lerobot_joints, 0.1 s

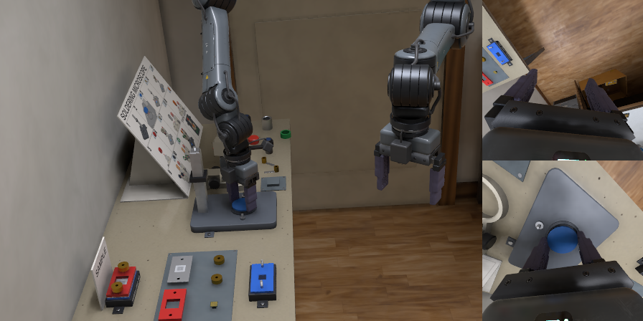R joints 24 16 -71 46 -33 -34 101, 343 -161 41, 1 0 -100, 19 98 0, 56. L joints 10 3 12 88 9 -98 -21, 479 360 314, 0 0 -100, 0 100 0, 94. Torso joints 746. Base. Camera 1498 827 1027, -66 -56 -49, -60 79 -10
{"right_j1.pos": 23.7, "right_j2.pos": 16.0, "right_j3.pos": -71.4, "right_j4.pos": 46.2, "right_j5.pos": -33.2, "right_j6.pos": -33.9, "right_j7.pos": 100.8, "right_grip.pos": 59, "left_j1.pos": 10.0, "left_j2.pos": 3.4, "left_j3.pos": 11.6, "left_j4.pos": 87.8, "left_j5.pos": 9.1, "left_j6.pos": -98.3, "left_j7.pos": -21.0, "left_grip.pos": 100, "t1.pos": 746.1, "forward.pos": 0.0, "left.pos": 0.0, "turn_left.pos": 0.0}

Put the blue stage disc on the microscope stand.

{"right_j1.pos": 24.0, "right_j2.pos": 14.7, "right_j3.pos": -71.6, "right_j4.pos": 43.5, "right_j5.pos": -32.7, "right_j6.pos": -32.8, "right_j7.pos": 99.8, "right_grip.pos": 49, "left_j1.pos": 10.0, "left_j2.pos": 3.4, "left_j3.pos": 11.6, "left_j4.pos": 87.8, "left_j5.pos": 9.1, "left_j6.pos": -98.3, "left_j7.pos": -21.1, "left_grip.pos": 100, "t1.pos": 746.1, "forward.pos": 0.0, "left.pos": -0.1, "turn_left.pos": 0.0}
